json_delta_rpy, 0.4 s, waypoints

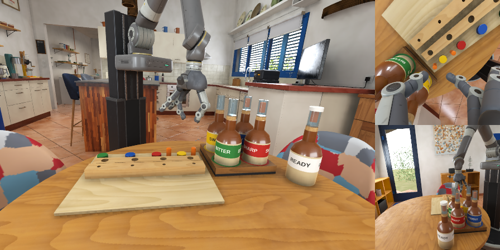R 521 -135 196, -3 0 -100, -100 -9 3, 42, tips 0 -34 176, 30 122 159, 0 31 178, -30 123 158. Camera 936 -707 348, -58 77 -26, 79 61 5

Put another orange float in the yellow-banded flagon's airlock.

{"arm": {"position": {"x": -70.7, "y": -42.0, "z": -100.3}, "rotation": {"roll": 0.0, "pitch": -0.1, "yaw": -0.4}, "thumb": {"thumb_x": 0.0, "thumb_y": -0.1, "thumb_z": -0.1}, "index": {"index_x": 0.0, "index_y": 3.9, "index_z": -3.9}, "middle": {"middle_x": 0.0, "middle_y": 0.1, "middle_z": -0.1}, "ring": {"ring_x": 0.0, "ring_y": 1.8, "ring_z": -1.8}}}
